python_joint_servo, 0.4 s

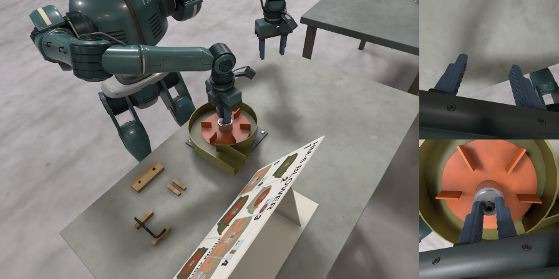R joints 104 -5 -111 75 -69 73 163, 443 89 108, -1 -1 -100, 100 2 -1, 18. L joints 116 82 -109 121 -84 94 -164, 357 363 166, 1 0 -100, -38 -92 -1, 60. Torso joints 406. Base. Camera 950 -252 728, -57 31 -76, 58 81 -10
right.servo_j([1.815, -0.090, -1.939, 1.306, -1.211, 1.281, 2.850])
right.gripper.move(0.018)
left.servo_j([2.023, 1.429, -1.904, 2.111, -1.466, 1.634, -2.862])
left.gripper.move(0.060)
torso.move(0.406)
base.move(0.000, 0.000, 0.000)

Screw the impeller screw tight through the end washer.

right.servo_j([1.807, -0.088, -1.928, 1.306, -1.224, 1.291, 2.730])
